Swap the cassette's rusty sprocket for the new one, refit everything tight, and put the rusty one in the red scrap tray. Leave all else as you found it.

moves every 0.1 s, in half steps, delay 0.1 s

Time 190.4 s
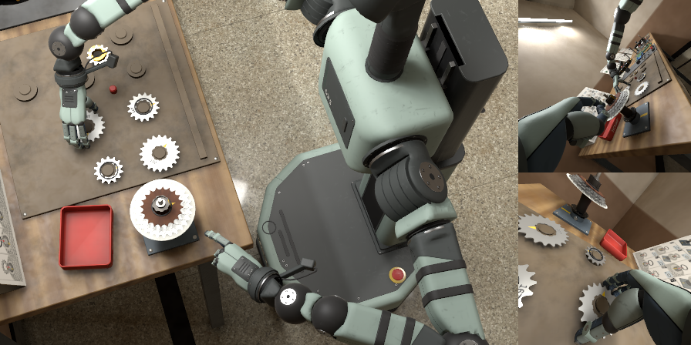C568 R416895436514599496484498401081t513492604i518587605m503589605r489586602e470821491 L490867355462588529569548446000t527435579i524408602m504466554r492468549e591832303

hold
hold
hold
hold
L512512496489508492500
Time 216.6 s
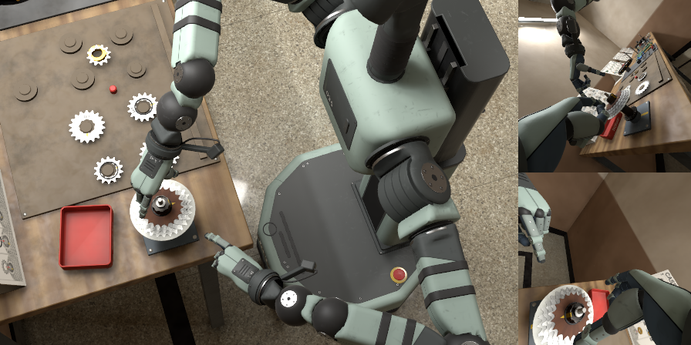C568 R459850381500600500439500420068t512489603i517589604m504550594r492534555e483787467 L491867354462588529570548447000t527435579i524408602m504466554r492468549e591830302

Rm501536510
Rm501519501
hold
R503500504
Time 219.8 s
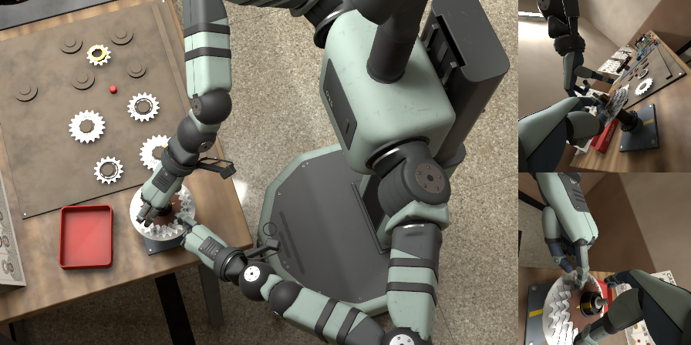C568 R459865382484598510439498421081t512489603i520590604m506590605r492534555e483789458 L475875366462588530569548446000t527435579i524408602m504466554r492468549e565821302

R502500502
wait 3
L500502502
L500506502
L502508502
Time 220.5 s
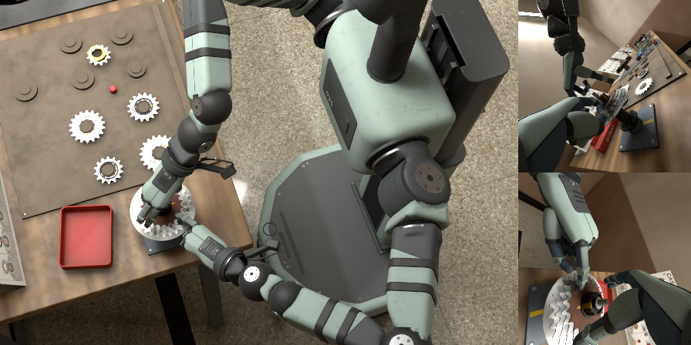C568 R460866382484598510439498421081t512489603i520590604m506590605r492534555e483789458 L475876366462588530569548446000t527435579i524408602m504466554r492468549e565821302

L502508502
L502508502
L501508504
L501510504
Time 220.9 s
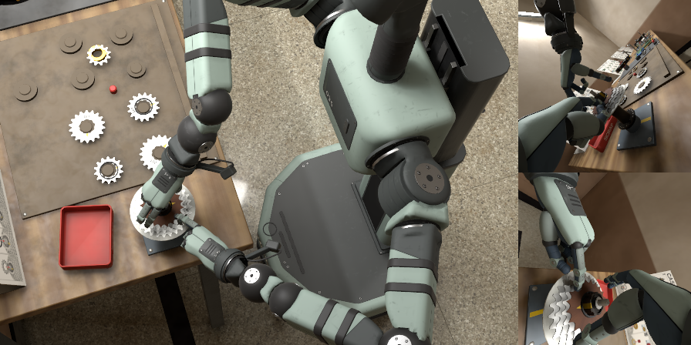C568 R460865382484598510439498421081t512489603i520590604m506590605r492534555e483789458 L475878366462587530569548446000t527435579i524406601m504466554r492468549e564822302

L500512502i500502501
L500498502500500500500i500504501
hold
L501498504498500498500i499505502
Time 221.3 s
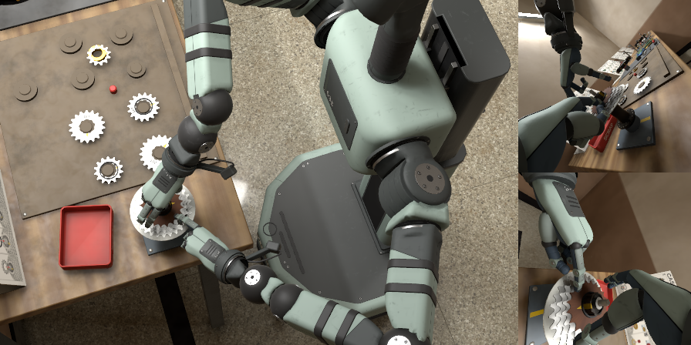C568 R460866382484598510439498421081t512489603i520590604m506590605r492534555e483789458 L475878366461587531569549447000t527435579i525406601m504466554r492468549e564822302

Li499504502
hold
Li499504502
Li500505502
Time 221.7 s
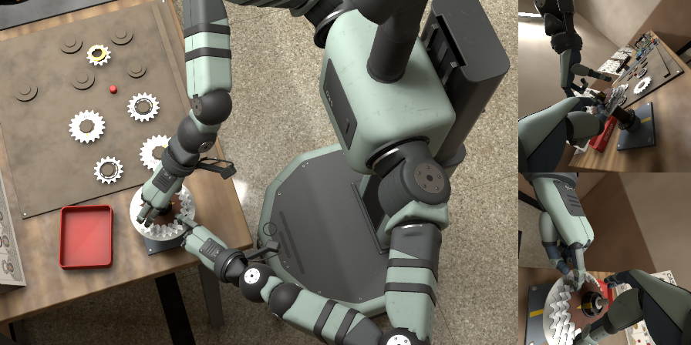C568 R460865382484598510439498421081t512489603i520590604m506590605r492534555e483789458 L475877366462587530569549446000t527435579i524407602m504466554r492468549e565822302

R500512502
R500524502 Li500504501
R500524502
R500516500
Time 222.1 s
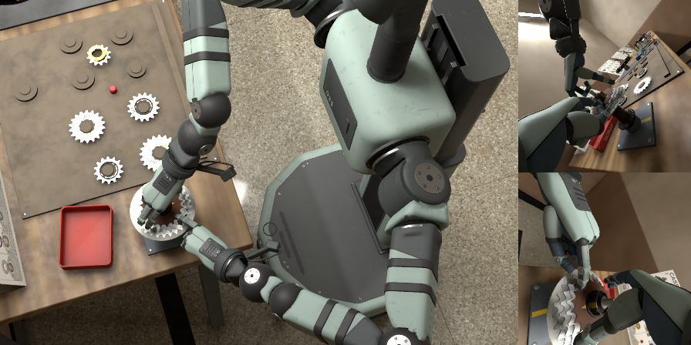C568 R459869382484598510439498421081t512489603i520590604m506590605r492534555e483790457 L475877366462587530569549446000t527435579i524407602m504466554r492468549e565822302

Li500504501
hold
Li499505502
hold
Rt500502501i500495502m500499500
Rt500505502i500491502m500495500
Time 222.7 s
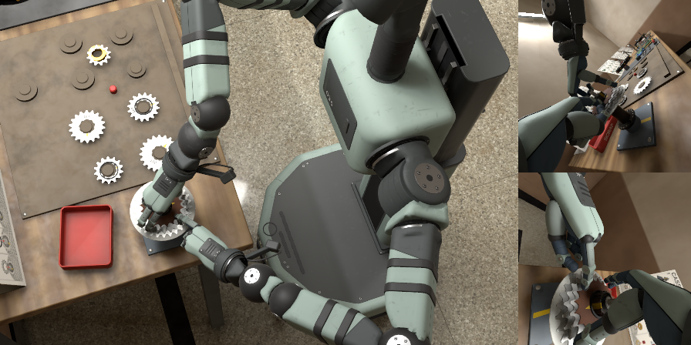C568 R459870381484598510439498421081t512489603i520590604m506590605r492534555e482791456 L475877366462587530569549446000t527435579i524407602m504466554r492468549e565822302

Ri500492501
Rt500505501i500499500m500496500
Rt500499500i500502500m500495500
R503500504t500506502i500497501m500499500
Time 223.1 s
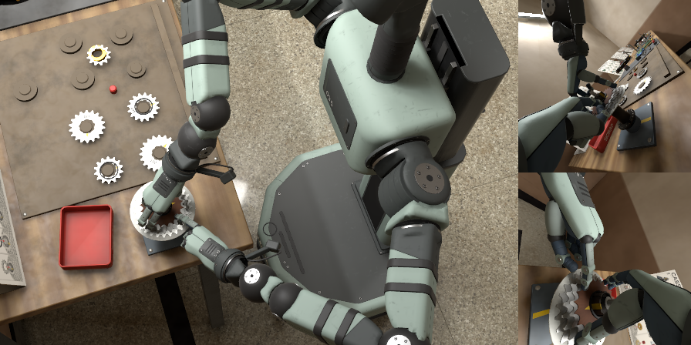C568 R459870381484598510439498421081t512492604i520586605m505586605r492534555e482791456 L475877366462587530569549446000t527435579i524408602m504466554r492468549e565822302

Rt500508502i500493501m500498500r500500498
hold
Rt501507502i500495501r500500497 Li500505501
Rm500497500
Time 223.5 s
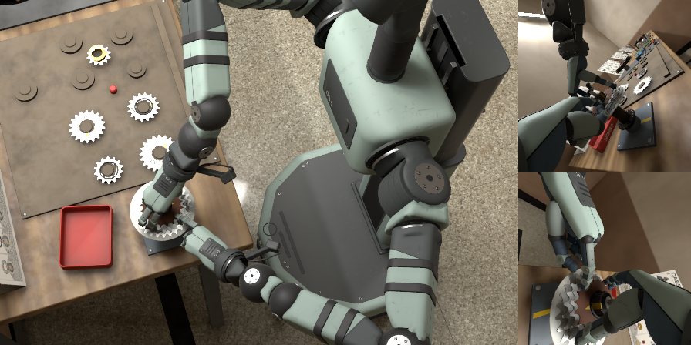C568 R459870381484598510439498421080t512493604i520585605m505586605r492534553e482791456 L475877367462587530569549446000t527435579i524408602m504466554r492468549e565822302

Rr500500498
Li500505502
Rr500500498
Rt501505501i499496501
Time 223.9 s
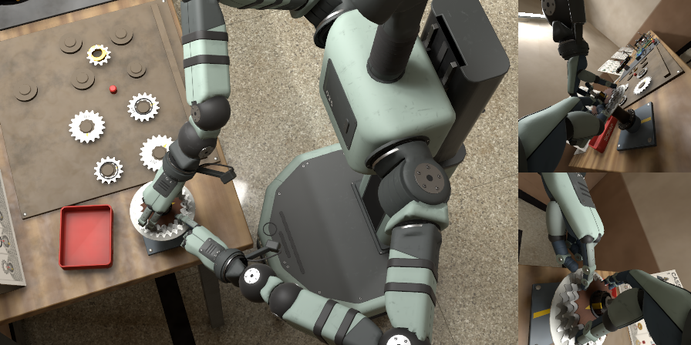C568 R459870381484598510439498421080t512493604i520585605m505586605r492534551e482791456 L475877366462587530569549446000t527435579i524408602m504466554r492468549e564822302

Rt500502500i500499500m500499500r500501500
Rt500499500i500501500m500501500r500500501 Li499504502
hold
Rt500499500i500501500m500501500
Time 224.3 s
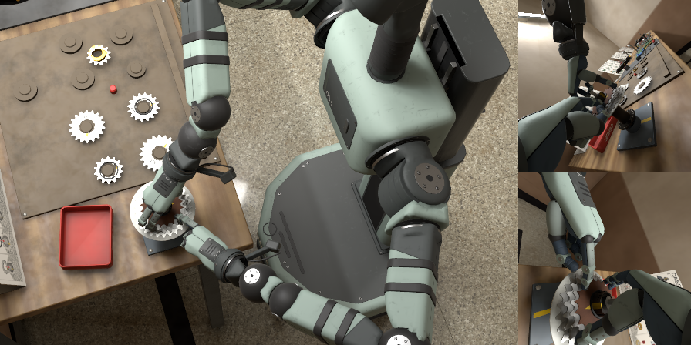C568 R459870381484598510439498421081t512492604i520586605m505587605r492534551e482791456 L475877366461587530569549446000t527435579i524408602m504466554r492468549e565822302

Ri500501500m500501500 Li500503501
Rt500499500i500502500m500503500 Li500504501
hold
Li500503501
Ri500501500r500500502 Li499504501
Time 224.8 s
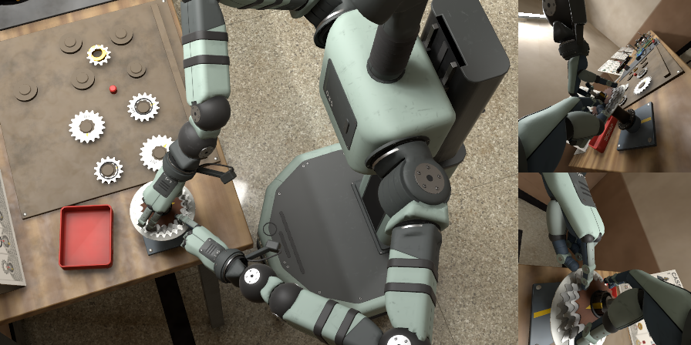C568 R459871381484598510439498421081t512490603i520588605m506590605r492534552e482791456 L475877366462587530569549446000t527435579i524408602m504466554r492468549e565822302

hold
Rr500500501
Rt501499500r500500501
Rr500500502 Li500503501
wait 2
R503498504
R503498506
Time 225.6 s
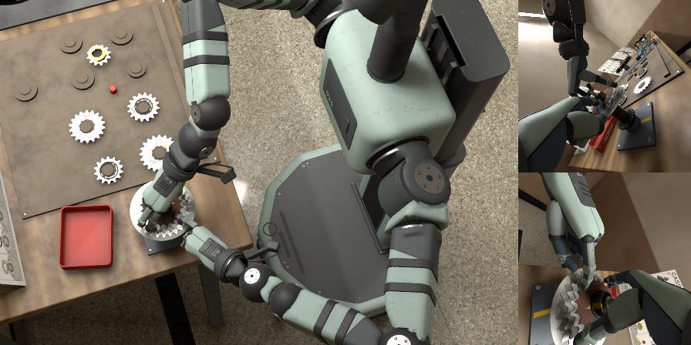C568 R460871381484598510439498421081t513490603i520589604m506590605r492534555e482791456 L475877366462587530569549446000t527435579i524408602m504466554r492468549e565822302

R503498506
hold
hold
Rt500501500i500496501m500498500
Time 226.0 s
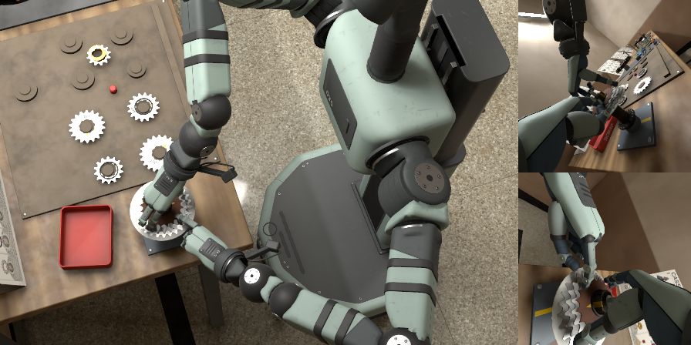C568 R460870382484598510439498421081t513490603i520590604m506590605r492534555e482791457 L475877366462587530569549446000t527435579i524408602m504466554r492468549e565822302

Rt500505501i500492501m500495500
Rt500504501i500494501m500494500
Rt500506501i500499501m500499501
Ri499499501m500499501
Rt500507501i499494501m500496500
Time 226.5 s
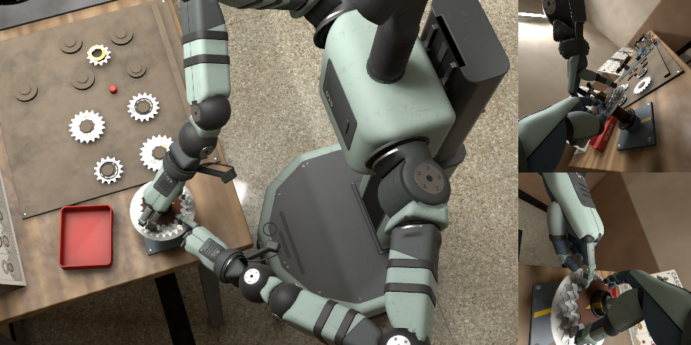C568 R460870382484598510439498421081t513494604i520588605m506588605r492534555e482791457 L475877366462587530569549446000t527435579i525408602m504466554r492468549e565822302

R501500504i499491501m500494500r500500498 Li499504502
Ri500493501
Rt500507502i500494501r500500497
Ri500495501
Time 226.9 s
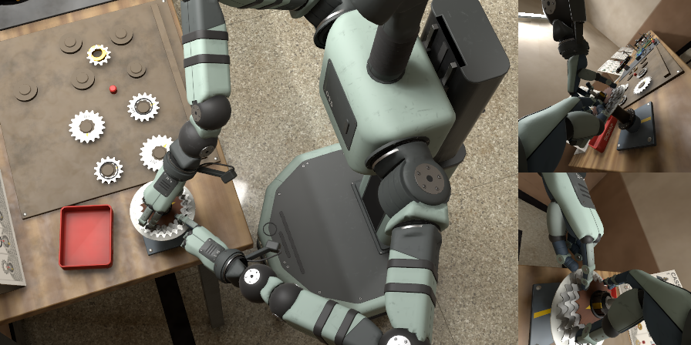C568 R460870381484598510439498421079t513494604i520585606m505586605r492534553e482791457 L475877366462587530569549446000t527435579i524407602m504466554r492468549e565822302

Rr500500498 Li499503501
hold
Ri499496500r500501498
hold
R501502506 Li499504501
R501502504
hold
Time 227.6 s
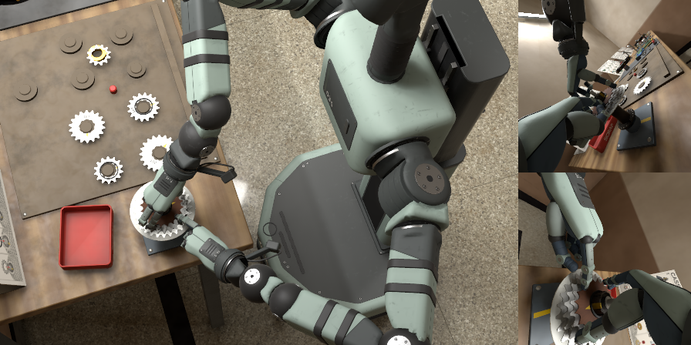C568 R460870381484598510439498421080t513493604i520585606m505586605r492535550e482791457 L475877367462587530569549446000t527435579i524408602m504466554r492468549e564822302

R501500504
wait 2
R501502504 L500498502
L500494502
L500492502
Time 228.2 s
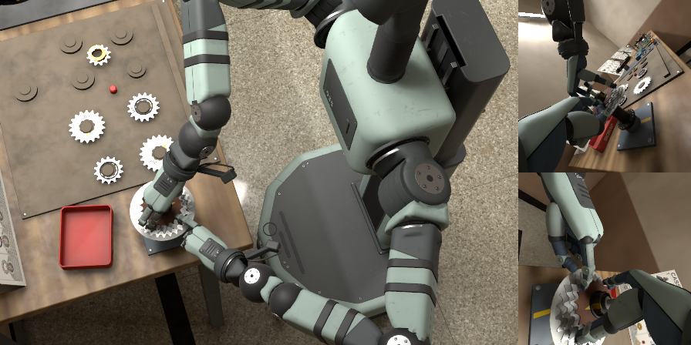C568 R460870381484598510439498421080t513493604i520585606m505586605r492535550e482791456 L475877366462587530569549446000t527435579i524408602m504466554r492468549e565822302

L502492502
L504490501
L508488497
Rt499508501i500497500m500499500 L520484487
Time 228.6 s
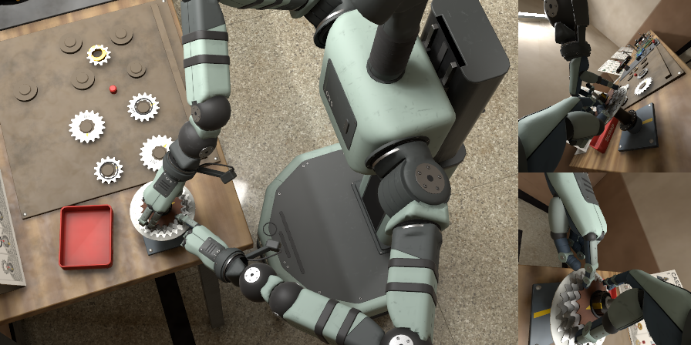C568 R460870381484598510439498421078t513493604i520584606m505584605r492535550e482791456 L475875366462588530569548446000t527435579i523410603m504466554r492468549e566821302

L535478476i501498499
L549472466i501497499
L556470460
L549472466
